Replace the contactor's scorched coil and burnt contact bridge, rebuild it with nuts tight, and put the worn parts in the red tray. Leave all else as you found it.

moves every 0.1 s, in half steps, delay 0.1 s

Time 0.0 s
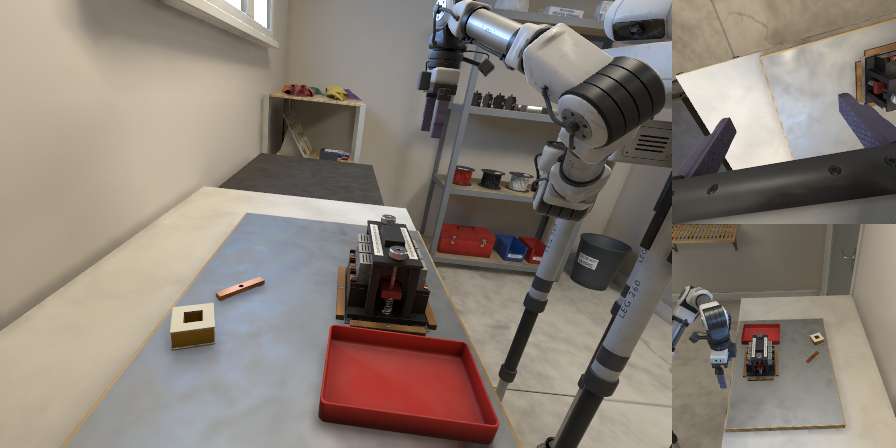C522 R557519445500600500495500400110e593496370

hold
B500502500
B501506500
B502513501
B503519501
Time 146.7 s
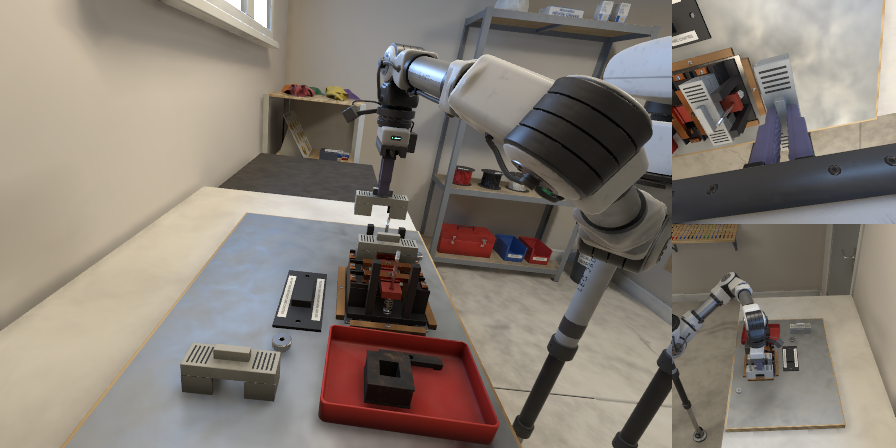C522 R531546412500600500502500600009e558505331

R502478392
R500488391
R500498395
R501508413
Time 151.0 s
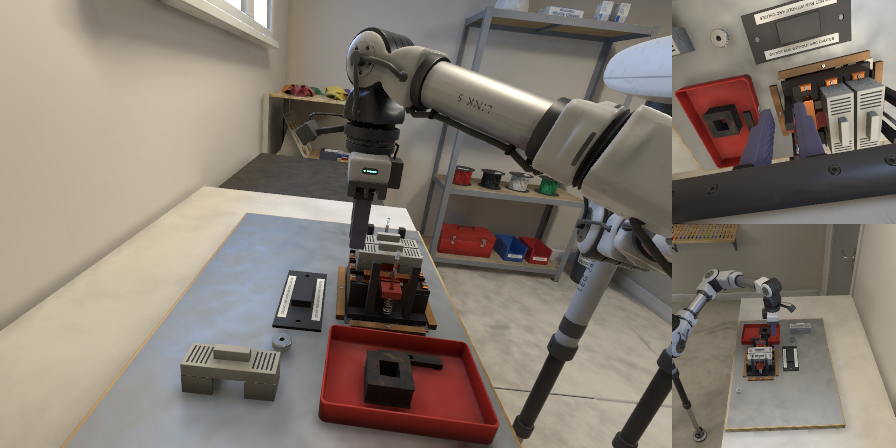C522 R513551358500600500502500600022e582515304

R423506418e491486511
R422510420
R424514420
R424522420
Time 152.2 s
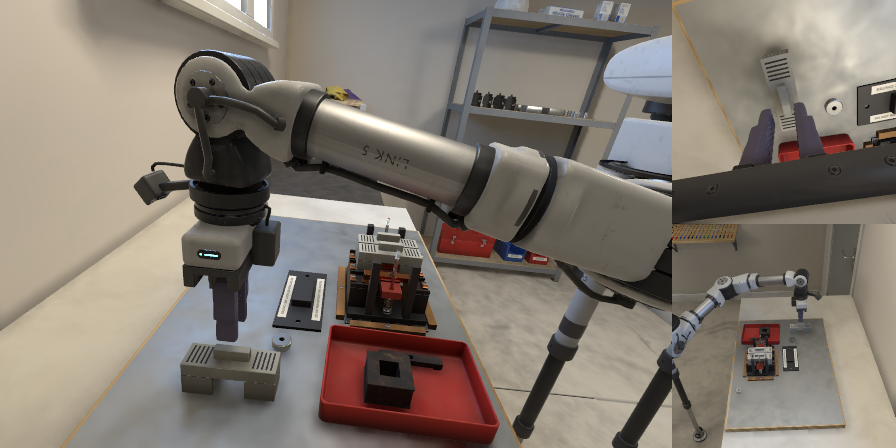C522 R482563324500600500502500600022e569521311

hold
hold
R500520500
R500538500
R498540499
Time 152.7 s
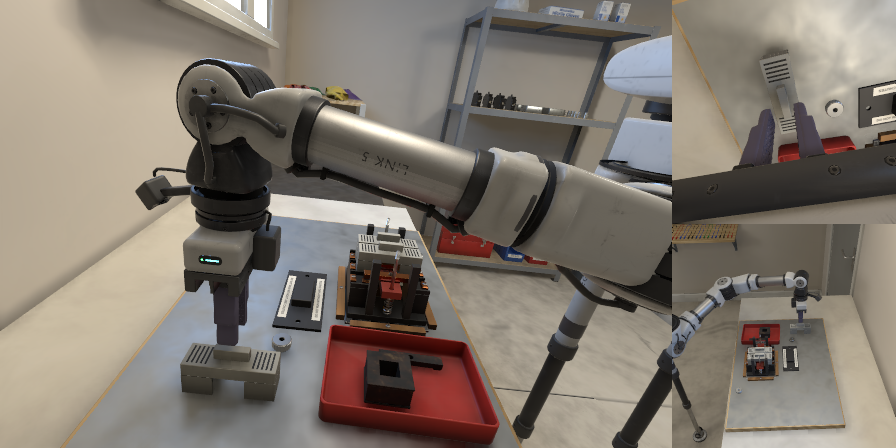C522 R482567324500600500502500600022e569523310

R500530500
R500522500
R500516500
hold
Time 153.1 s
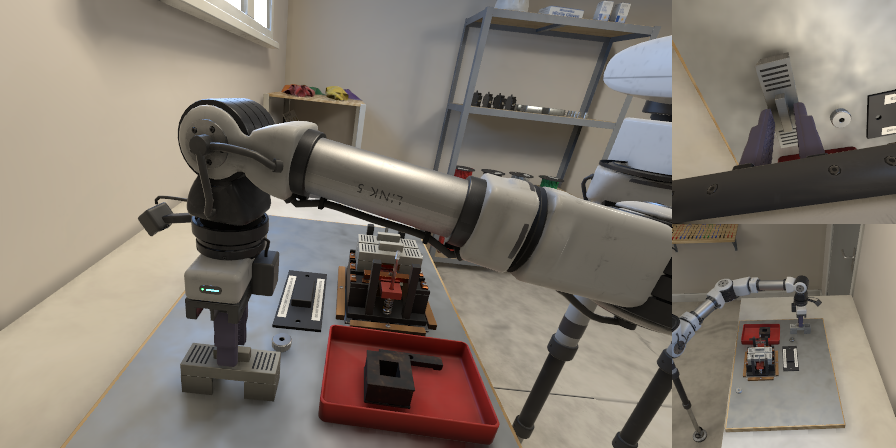C522 R482572324500600500502500600022e569526309

hold
R500500500500500500478
hold
hold
hold
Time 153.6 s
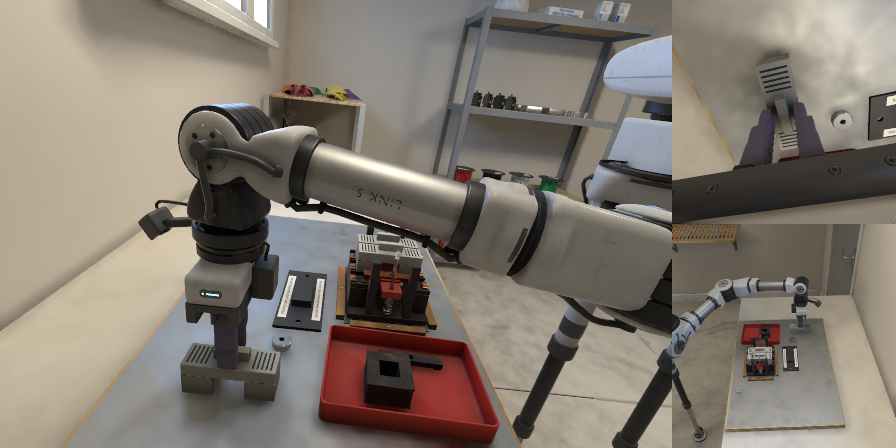C522 R482572324500600500502500600015e569526309

hold
hold
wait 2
R500460500
R504422502
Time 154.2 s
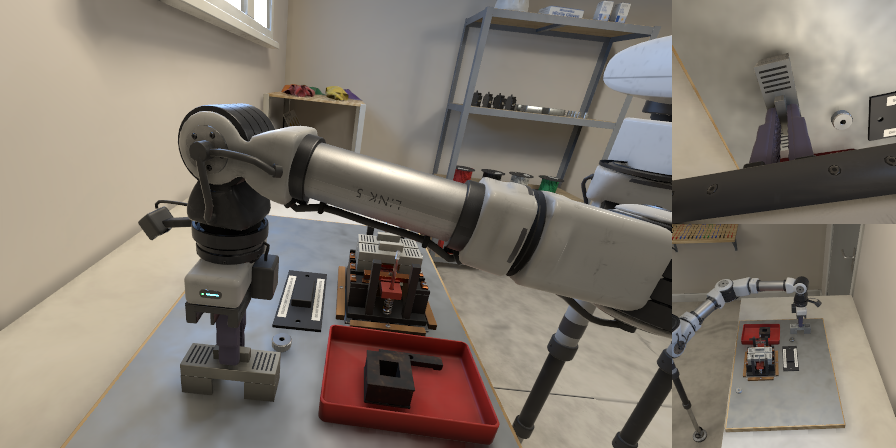C522 R482570324501600500502500600009e569524310

R514400513
R530400526
R550414544
R568434559
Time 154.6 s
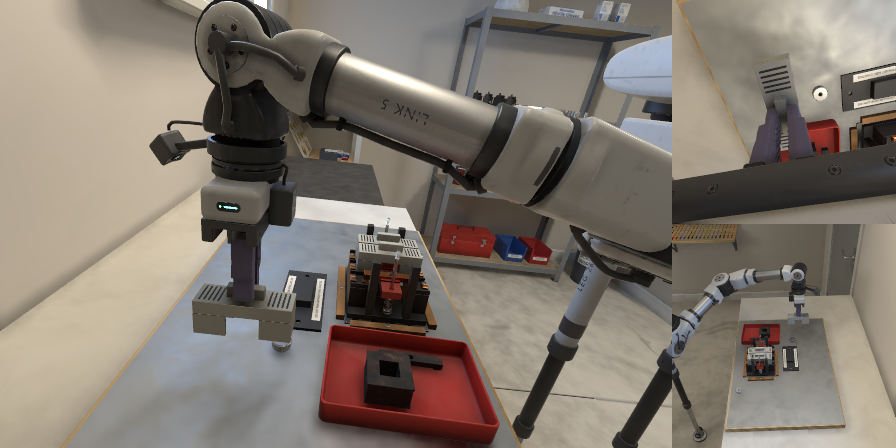C522 R488549329500600500502500600009e573514311

R577454567
R582466571
R585476575
R586482577
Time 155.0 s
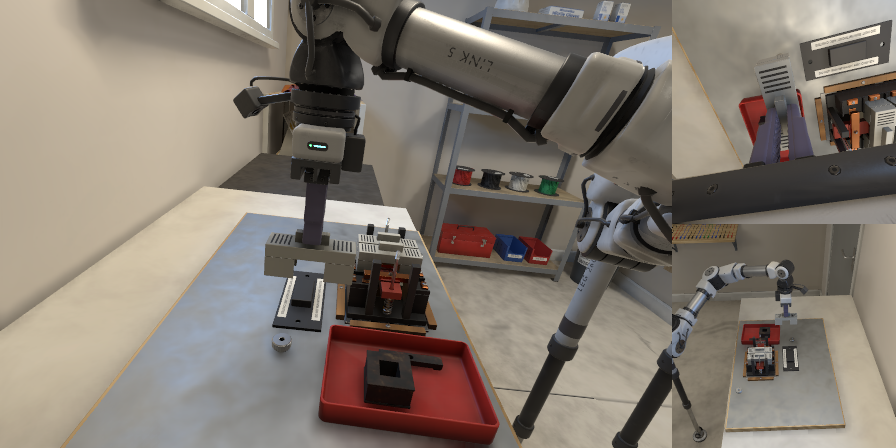C522 R505541344499600499502501600009e583508307

R588490578
R587494576
R584496572
R577500567
